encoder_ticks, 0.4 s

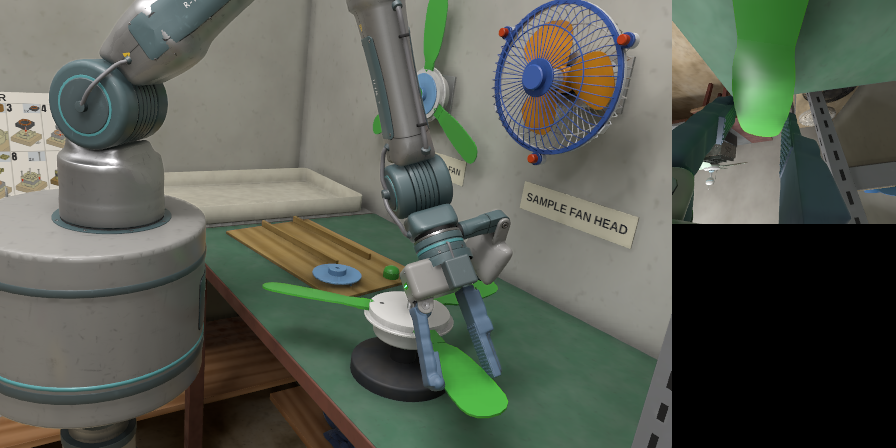R joints 34 40 120 64 -29 -1, 452 -415 117, 16 -64 -75, 95 -11 30, 57. Torso joints 255. Camera 34 -916 481, 36 88 -31, 93 -34 10
2434,2507,3412,2781,1718,2040,57,255

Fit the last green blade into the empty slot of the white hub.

2420,2503,3422,2789,1712,2046,48,255
